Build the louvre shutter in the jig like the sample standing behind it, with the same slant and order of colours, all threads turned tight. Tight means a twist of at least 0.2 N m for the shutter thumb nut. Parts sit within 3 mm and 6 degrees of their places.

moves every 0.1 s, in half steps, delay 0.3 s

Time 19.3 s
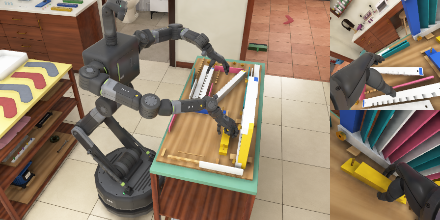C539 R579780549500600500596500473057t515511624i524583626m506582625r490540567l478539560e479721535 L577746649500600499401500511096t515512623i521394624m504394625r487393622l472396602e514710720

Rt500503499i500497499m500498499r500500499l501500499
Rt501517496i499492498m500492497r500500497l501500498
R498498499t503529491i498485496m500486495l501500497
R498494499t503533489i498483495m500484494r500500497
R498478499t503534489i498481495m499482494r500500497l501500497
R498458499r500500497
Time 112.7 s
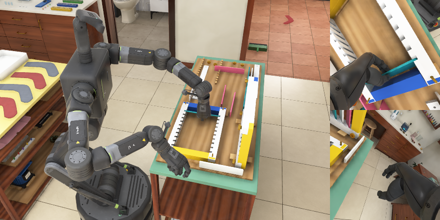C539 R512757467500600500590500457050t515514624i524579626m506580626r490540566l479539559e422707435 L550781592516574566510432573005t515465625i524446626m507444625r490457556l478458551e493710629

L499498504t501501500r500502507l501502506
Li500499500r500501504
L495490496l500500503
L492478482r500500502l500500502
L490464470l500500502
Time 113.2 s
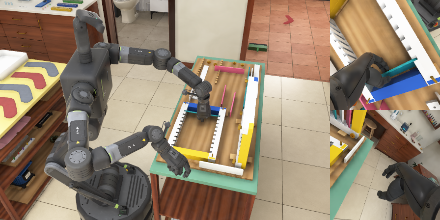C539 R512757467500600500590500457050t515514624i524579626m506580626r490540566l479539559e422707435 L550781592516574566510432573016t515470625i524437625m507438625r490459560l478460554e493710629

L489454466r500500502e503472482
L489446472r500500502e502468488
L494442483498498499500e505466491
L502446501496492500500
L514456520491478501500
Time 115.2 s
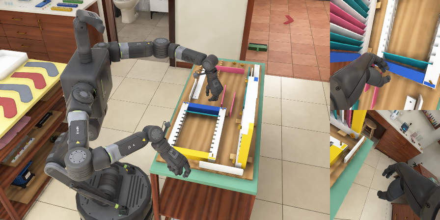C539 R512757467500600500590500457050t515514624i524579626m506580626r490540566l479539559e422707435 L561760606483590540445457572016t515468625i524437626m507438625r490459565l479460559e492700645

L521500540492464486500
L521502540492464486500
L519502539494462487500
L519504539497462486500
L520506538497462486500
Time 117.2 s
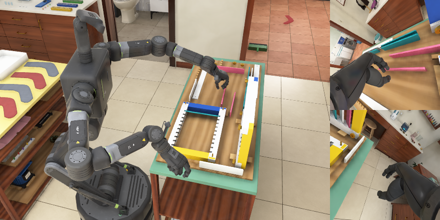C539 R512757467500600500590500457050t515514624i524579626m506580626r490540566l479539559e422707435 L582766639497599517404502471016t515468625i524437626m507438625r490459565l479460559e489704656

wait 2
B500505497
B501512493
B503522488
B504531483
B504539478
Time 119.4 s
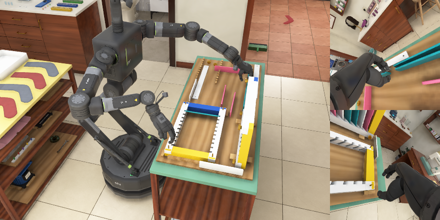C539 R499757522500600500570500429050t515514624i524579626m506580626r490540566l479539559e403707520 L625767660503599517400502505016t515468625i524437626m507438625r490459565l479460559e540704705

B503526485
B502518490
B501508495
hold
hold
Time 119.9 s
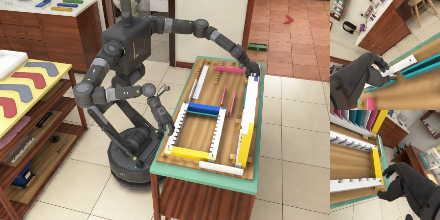C539 R499757534500600500564500424050t515514624i524579626m506580626r490540566l479539559e403707541 L635767662504599516401502512016t515468625i524437626m507438625r490459565l479460559e555704714

hold
hold
hold
L502510507t500503500i500497500m500497500
L502518507t500506500i500494500m500494500
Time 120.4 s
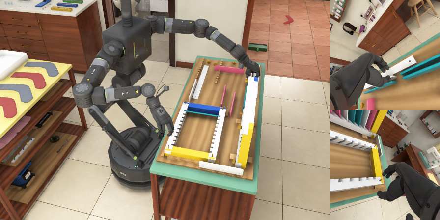C539 R498757534500600500564500423050t515514624i524579626m506580626r490540566l479539559e403707543 L634766661505598517401502513016t515468625i524437626m507438625r490459565l479460559e556704715

L502526507
L502526507
L501528509
L503526510
L502530507
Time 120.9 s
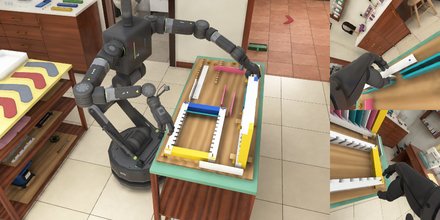C539 R498757534500600500564500423050t515514624i524579626m506580626r490540566l479539559e403707543 L635770662504599517401502513026t515474625i524432626m507432625r490459565l479460559e556705715

L500534506
L499534502
L499532504
L499518502
L499506502
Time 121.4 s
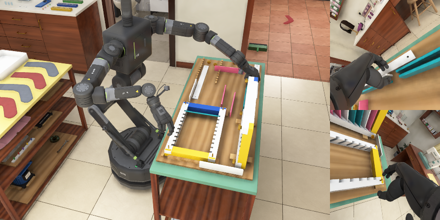C539 R498757534500600500564500423050t515514624i524579626m506580626r490540566l479539559e403707543 L636779663504599517401502513027t515474625i524431626m507432625r490459565l479460559e556710714

hold
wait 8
L500498506
L503498514
L505498521
L506500528
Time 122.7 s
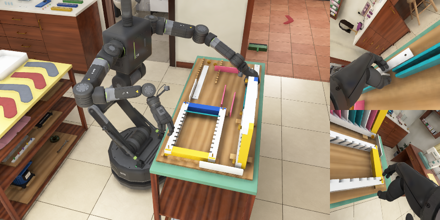C539 R498757534500600500564500423050t515514624i524579626m506580626r490540566l479539559e403707543 L636782663504599517401502513027t515474625i524431626m507432625r490459565l479460559e555712712

L508498535
L509498540
L510498542
L510498542e505492521
L512498543
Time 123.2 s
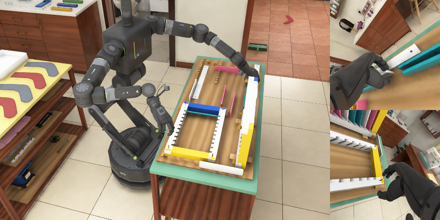C539 R498757534500600500564500423050t515514624i524579626m506580626r490540566l479539559e403707543 L637782669504598517401502513027t515474625i524431626m507432625r490459565l479460559e555712716

L512496543
L510498542
L510498542
L509498540
L508498535
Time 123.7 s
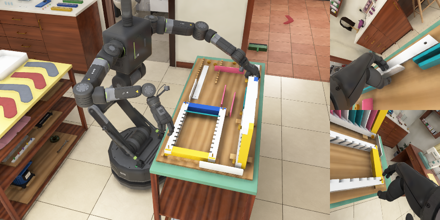C539 R498757534500600500564500423050t515514624i524579626m506580626r490540566l479539559e403707543 L640782679504599517401502513027t515474625i524431626m507432625r490459565l479460559e556711722

L504498523
hold
L499498502
hold
hold
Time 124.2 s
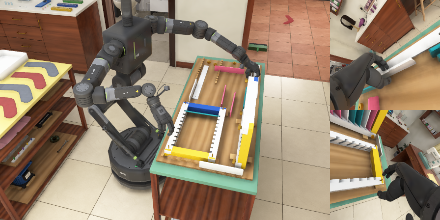C539 R498757534500600500564500423050t515514624i524579626m506580626r490540566l479539559e403707543 L642782687504599517401502513027t515474625i524431626m507432625r490459565l479460559e555711728

hold
L497482497t500498500i500503500m500502500
L497466492
L498450495
L497446501
L499440513497502501500
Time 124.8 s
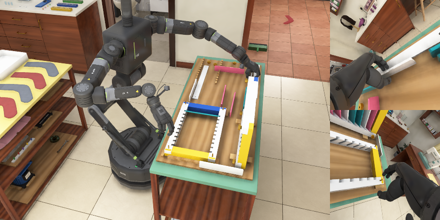C539 R498757534500600500564500423050t515514624i524579626m506580626r490540566l479539559e403707543 L642782687504599517401502513027t515474625i524432626m507432625r490459565l479460559e555711728

L501442530497504501500
L506452562493506502500e493474557
L509468589488508504500
L513484607485510505500
L512496609485512505500
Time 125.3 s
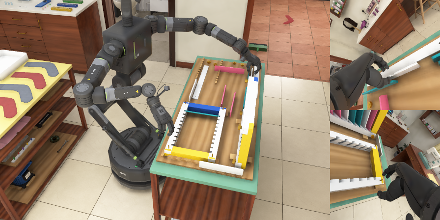C539 R498757534500600500564500423050t515514624i524579626m506580626r490540566l479539559e403707543 L642769688504599516401502514023t516472625i524434626m507434625r490459565l479460559e555705733

L512504605488512504500
L511508594488510504500
L507508571490508503500
L504506546
L502502524497502501500
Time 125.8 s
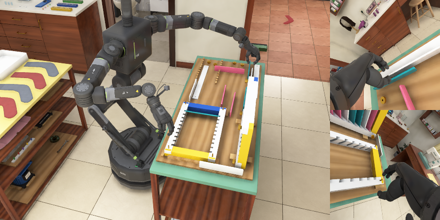C539 R498757534500600500564500423050t515514624i524579626m506580626r490540566l479539559e403707543 L645765712501600505403500523023t516472625i524434626m507434625r490459565l479460559e551704749

hold
hold
hold
hold
hold
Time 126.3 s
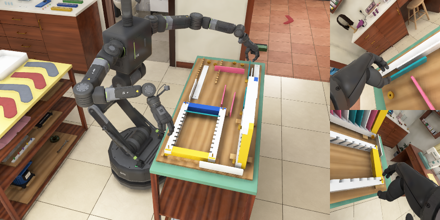C539 R498757534500600500564500423050t515514624i524579626m506580626r490540566l479539559e403707543 L647767723500600500403500526023t516472625i524434626m507434625r490459565l479460559e550707752

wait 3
L498496499
hold
hold
L498498499
hold
hold
L496516500
L496536500
L496548500
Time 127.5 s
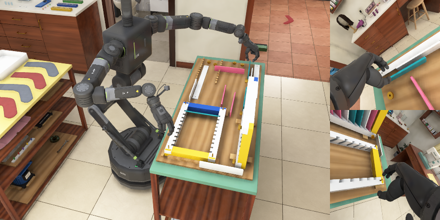C539 R498757534500600500564500423050t515514624i524579626m506580626r490540566l479539559e403707543 L647767722500600500403500526023t516472625i524434626m507434625r490459565l479460559e550707752

L497548501501502498500e502516488
L497542501
L497532501
L498518499
hold
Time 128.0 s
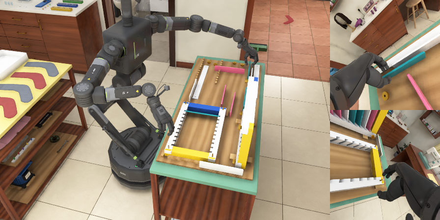C539 R498757534500600500564500423050t515514624i524579626m506580626r490540566l479539559e403707543 L646777722500600500404500527023t516472625i524434626m507434625r490459565l479460559e550710751

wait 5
Lt499495500i500507500m500505500
hold
Lt500495500i499507499m500505500
Lt500495500i499508499m500505500
Lt500495500m500505500
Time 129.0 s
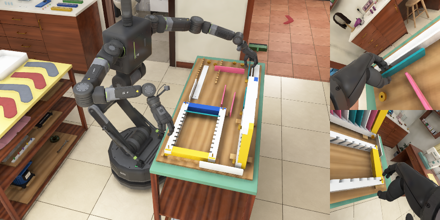C539 R498757534500600500564500423050t515514624i524579626m506580626r490540566l479539559e403707543 L646780722500600500404500527021t515472625i524436626m507435625r490459565l479460559e550712749

Lt500495500i500505500m500505500
Lt500499500i500501500m500505500
Lm500505500
Lt500496499i500503499m500501499
Lt501489497i499505498m499502498
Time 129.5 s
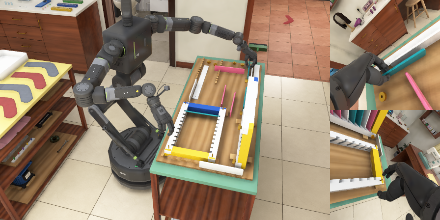C539 R498757534500600500564500423050t515514624i524579626m506580626r490540566l479539559e403707543 L646780722500600500404500527005t515465625i524445626m507443625r490459565l479460559e550712749

Lt501483494i498507497m499504497r500500497l500500497
Lt502481494i498509497m499507497
L498488499l501500497
L498470499t502484494m499508496r500500497l501499498
L497452501l501499498
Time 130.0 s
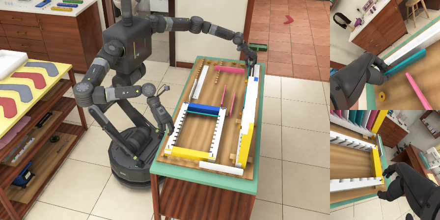C539 R498757534500600500564500423050t515514624i524579626m506580626r490540566l479539559e403707543 L646780722500600500404500527002t515463625i524446626m506445625r490459565l479460559e550712749

L499442502r500500497l500500498
L497438501i497509496r499500497l500500498
L496438500
L481442499502506505500r500499497l500499498
L460446493504514512500
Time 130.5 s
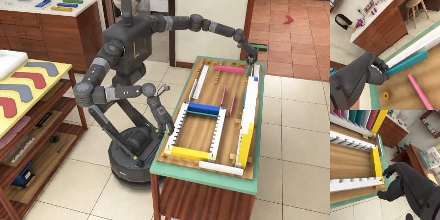C539 R498757534500600500564500423050t515514624i524579626m506580626r490540566l479539559e403707543 L646773722500600500404500527002t515463624i524446626m506445625r491459560l479460554e550709752

L438456494508522518500
L424468491509528521500
L416476490510530523500m500507497r499499499l500499499
L415482487512532524500e486480525
L415484487513532522500
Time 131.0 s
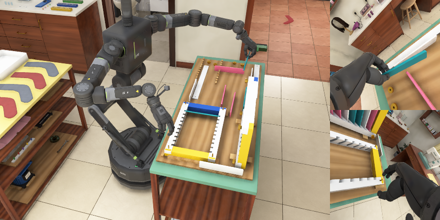C539 R498757534500600500564500423050t515514624i524579626m506580626r490540566l479539559e403707543 L639760721494600503406493534002t514463624i523446626m506445625r490459557l478459552e548703758

L415488487516532521500
L414494489516530521500
L415498487516530519500
L413502486518530520500
L413504486519532518500
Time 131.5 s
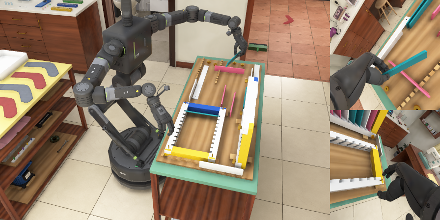C539 R498757534500600500564500423050t515514624i524579626m506580626r490540566l479539559e403707543 L618755719479596518421472555002t514463624i523446626m506445625r490458556l478458551e544699765

L413508486519532518500
L413512486520530516500
L413516486522530515500e499494502
L412518488523530513500
L417518488521530512500
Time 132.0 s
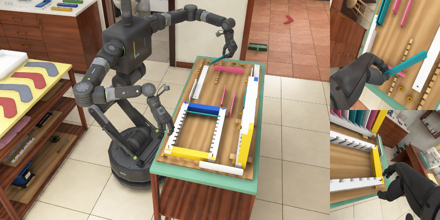C539 R498757534500600500564500423050t515514624i524579626m506580626r490540566l479539559e403707543 L597756717473588539443453567002t514463624i523446626m506445625r490458556l478458551e542698768

L420518487522528510500
L433516490518524509500
L449512494513518505500
L469506497507510503500
hold
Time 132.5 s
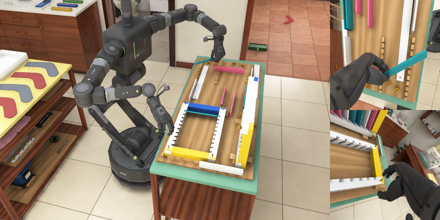C539 R498757534500600500564500423050t515514624i524579626m506580626r490540566l479539559e403707543 L577760715477576561467435568002t514463624i523446626m506445625r490458556l478458551e542698768

hold
L500500500
hold
hold
hold
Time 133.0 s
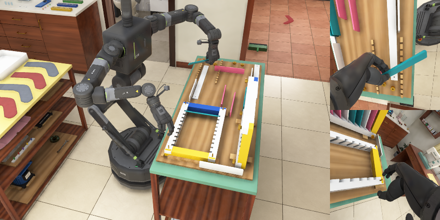C539 R498757534500600500564500423050t515514624i524579626m506580626r490540566l479539559e403707543 L570761714481571568474430566002t514463624i523446626m506445625r490458556l478458551e543698767

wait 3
B501498497
B504493488
L500498500 B508486475
B512478462
L501498492502500501500 B516471451
B519466442
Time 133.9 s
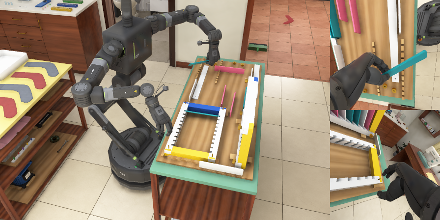C539 R495756532500600499562500422050t515514624i524579626m506580626r490540566l479539559e401707542 L571762710482571568476430567002t514463624i523446626m506445625r490458556l478458551e544698764

L500498496 B521461433
B523457426
B523455423
B523455423
B523455424
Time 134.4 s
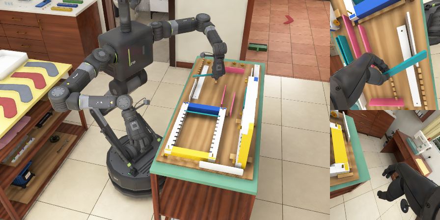C539 R464757504500600500545500411050t515514624i524579626m506580626r490540566l479539559e377707535 L575762662496571570490430570002t514463624i523446626m506445625r490458556l478458551e559698726

B522459429
B520462434
B518467443
B515473453
B512479464
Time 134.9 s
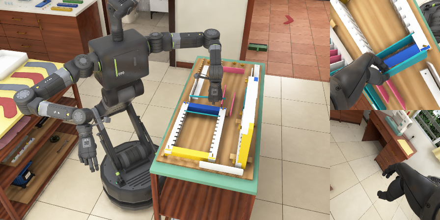C539 R414757478500600500518500402050t515514624i524579626m506580626r490540566l479539559e338707532 L564762600516571569510429570002t514463624i523446626m506445625r490458556l478458551e566699665

B507487477
B503495490
hold
hold
hold
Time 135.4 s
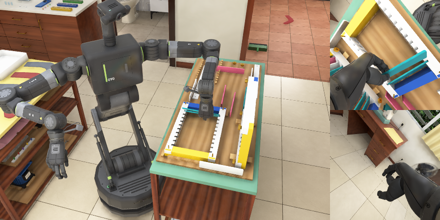C539 R386757471500600500505500400050t515514624i524579626m506580626r490540566l479539559e317707536 L552762571526570566520429568002t514463624i523446626m506445625r490458556l478458551e563698631

hold
hold
hold
R499498502
hold
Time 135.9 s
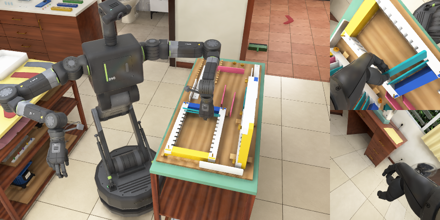C539 R387757472500600500505500400050t515514624i524579626m506580626r490540566l479539559e317707536 L553762572525571566520430568002t514463624i523446626m506445625r490458556l478458551e563699630

hold
hold
L499516502498498499500
L499534504498496499500
L500544506499494497500
L501544509497494497500
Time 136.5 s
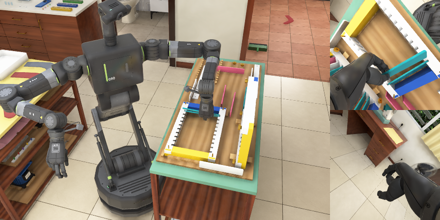C539 R387757472500600500505500400050t515514624i524579626m506580626r490540566l479539559e316707536 L553762571525571566520430568002t514463624i523446626m506445625r490458556l478458551e563699630

L500532511
L499520513
L498508510
L496504509499500502500
L499504508501498503500
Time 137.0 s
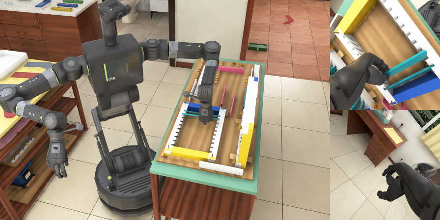C539 R387757472500600500505500400050t515514624i524579626m506580626r490540566l479539559e316707536 L552771573524572566516430570002t514463624i523446626m506445625r490458556l478458551e563701631

L502506507501496503500
L503506508501496503500
L503506508500496504500
L506512513t502485495i498510496m500508496r500499500
L506518519501498503500
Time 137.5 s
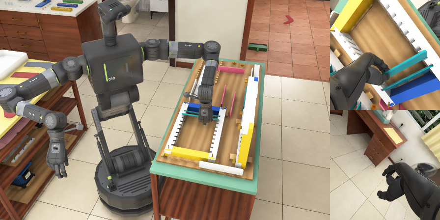C539 R387757472500600500505500400050t515514624i524579626m506580626r490540566l479539559e316707536 L552773575522572566516430570002t514463624i523446626m506445625r490458556l478458551e563702633

L508522524501498503500
L510524525
L510524525
L507522522
L503512514
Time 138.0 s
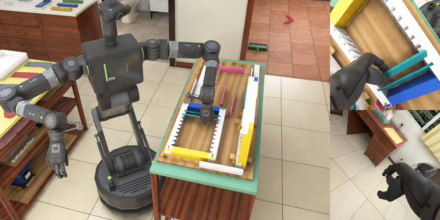C539 R387757472500600500505500400050t515514624i524579626m506580626r490540566l479539559e316707536 L554777579519572567516430570002t514463625i523447625m507446625r490457556l478458551e563703635

L502504505
hold
hold
hold
hold
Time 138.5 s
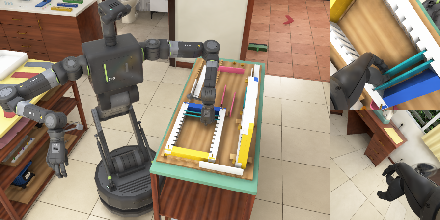C539 R387757472500600500505500400050t515514624i524579626m506580626r490540566l479539559e316707536 L555781583518572567516430570002t514463625i523447625m507446625r490457556l478458551e563704639

hold
Lt501492497i499505498m499504498
Lt501500500i500501500m500501500
Lt500501500i500499500m500499500
Lt500501500i500498500m500498500
Lt500501500i500497500m500497500
Lt500502500i500497500m500497500
Lt500505500i500493500m500494500r500502503l501502502
Lt500503500r500503504l500501503
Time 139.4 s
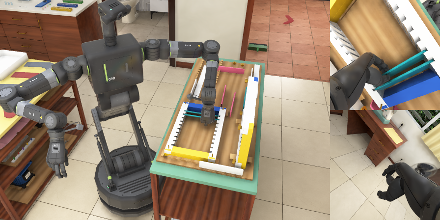C539 R387757472500600500505500400050t515514624i524579626m506580626r490540566l479539559e316707536 L555781583518572567516430570005t514466625i524445626m507444625r490457556l478458551e563704639

Lr500500505l501502506
Lr500500503l500501504
L498492493r500500502
L494478481r500500502l500500502
L490464470r500500502
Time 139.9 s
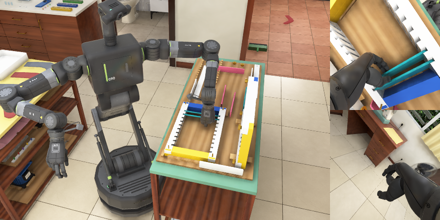C539 R387757472500600500505500400050t515514624i524579626m506580626r490540566l479539559e316707536 L555781583518572567516430570016t514469625i524438626m507438625r490459560l478459554e563704639

L489456466r500500502
L491452469r500500502l500500501
L495446479499498502500r500500502e501478485
L499446470495500502500l501500501e501482487
L503450446486500503500r500501501e500488478
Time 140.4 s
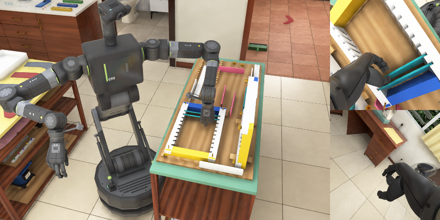C539 R387757472500600500505500400050t515514624i524579626m506580626r490540566l479539559e316707536 L554776578518572567516430570016t514469625i524438626m507438625r490459563l478460558e563703635

L507458419478502507500r500501501l501501501e499492463
L510466399474502507500
L512472389471502508500
L511478387469502508500
L512486389469502509500
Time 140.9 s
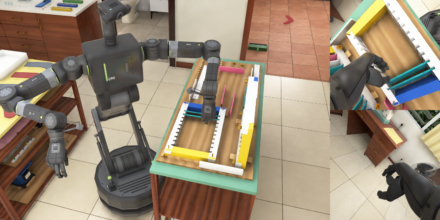C539 R387757472500600500505500400050t515514624i524579626m506580626r490540566l479539559e316707536 L554764566516578561518437576016t514469625i524438626m507438625r490460566l479461559e563699630

L511492391469502509500
L512500389467500509500e486510446
L512506389467500507500
L512512389467502507500
L512518389469502508500
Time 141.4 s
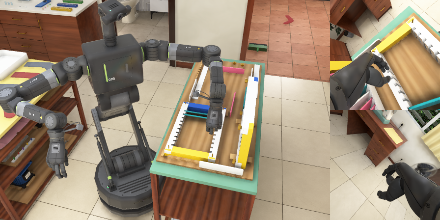C539 R387757472500600500505500400050t515514624i524579626m506580626r490540566l479539559e316707536 L556760537510591539523459588016t514469625i524438626m507438625r490460566l479461560e561701616

L513520394469502508500
L510522399469502508500
L510520418474500507500
L508516439481500506500
L505508464489500502500
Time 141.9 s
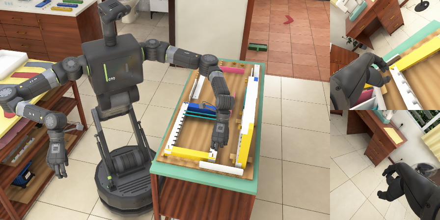C539 R387757472500600500505500400050t515514624i524579626m506580626r490540566l479539559e316707536 L559763508504599514526485595016t514469625i524438626m507438625r490460566l479461560e555706600

hold
L501500498
hold
hold
hold
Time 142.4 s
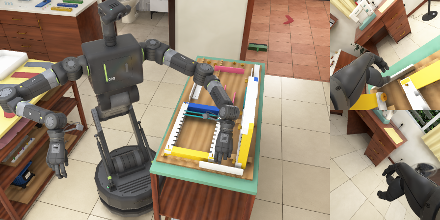C539 R387757472500600500505500400050t515514624i524579626m506580626r490540566l479539559e316707536 L560767493500600501527500596016t514469625i524438626m507438625r490460566l479461560e548712590

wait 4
L500496504
hold
hold
L501498503
hold
